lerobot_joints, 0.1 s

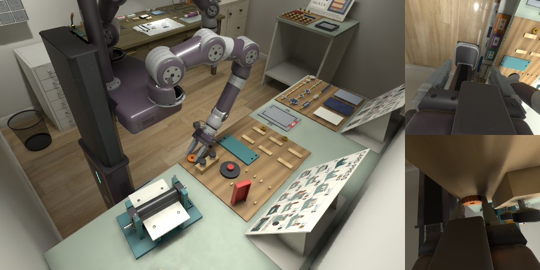R joints 16 75 19 109 -30 24 16, 131 -257 868, -71 -1 -71, 1 -100 0, 41. L joints -33 23 20 89 0 47 33, 412 -42 1148, 0 0 -100, 0 -100 0, 94. Torso joints 869. Base. Camera -368 -769 1679, 53 49 -69, 71 -70 5
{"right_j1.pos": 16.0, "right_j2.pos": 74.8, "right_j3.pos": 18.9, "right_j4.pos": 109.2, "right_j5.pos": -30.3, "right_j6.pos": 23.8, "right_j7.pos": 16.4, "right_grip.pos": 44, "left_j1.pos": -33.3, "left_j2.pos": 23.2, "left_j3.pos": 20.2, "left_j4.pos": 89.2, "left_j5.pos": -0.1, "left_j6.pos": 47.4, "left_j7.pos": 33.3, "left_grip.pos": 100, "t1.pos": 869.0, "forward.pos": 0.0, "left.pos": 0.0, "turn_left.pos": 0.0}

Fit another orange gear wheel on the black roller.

{"right_j1.pos": 15.9, "right_j2.pos": 70.6, "right_j3.pos": 19.3, "right_j4.pos": 112.9, "right_j5.pos": -30.2, "right_j6.pos": 23.8, "right_j7.pos": 16.3, "right_grip.pos": 34, "left_j1.pos": -33.3, "left_j2.pos": 23.1, "left_j3.pos": 20.3, "left_j4.pos": 89.3, "left_j5.pos": -0.1, "left_j6.pos": 47.3, "left_j7.pos": 33.3, "left_grip.pos": 100, "t1.pos": 869.2, "forward.pos": 0.1, "left.pos": 0.0, "turn_left.pos": 0.0}
